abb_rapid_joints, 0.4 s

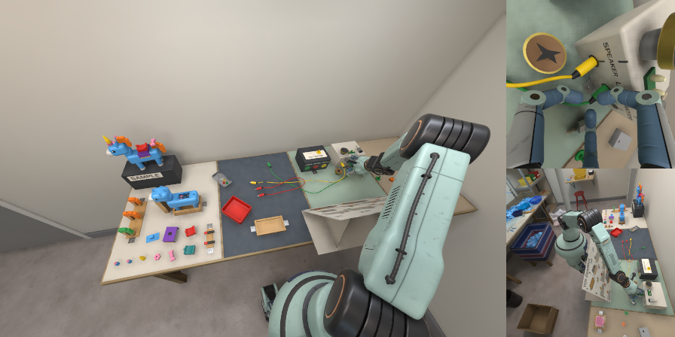R joints 46 56 87 91 21 -71, 518 -445 32, 58 -15 -80, 39 -81 43, 24, tips 0 -21 133, 16 9 131, -18 10 133. Torso joints 305. Base. Camera 44 196 748, 61 -11 -78, -18 -98 0
MoveAbsJ [45.7,56.2,87.0,91.2,21.3,-71.0], vmax, fine, tool0;
g_MoveTo 24.3;
Set_thumb [0.0,-20.5,132.7];
Set_index [16.4,9.4,131.4];
Set_middle [-18.3,10.5,133.0];
Set_torso [305.1];
Set_base [0.0,0.0,0.0];

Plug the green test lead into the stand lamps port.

MoveAbsJ [45.6,54.4,88.1,89.0,21.2,-68.7], vmax, fine, tool0;
g_MoveTo 29.8;
Set_thumb [0.0,-20.3,132.7];
Set_index [24.5,14.4,135.4];
Set_middle [-19.0,10.4,132.4];
